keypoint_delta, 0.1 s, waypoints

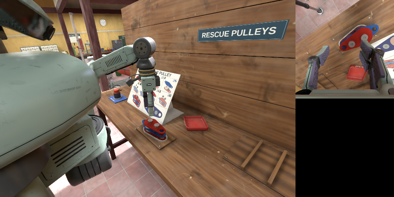R -14 279 500, 0 100 0, -10 0 100, 70. Base. Camera 467, -4 42 91, 100 8 0

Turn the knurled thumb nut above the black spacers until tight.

done
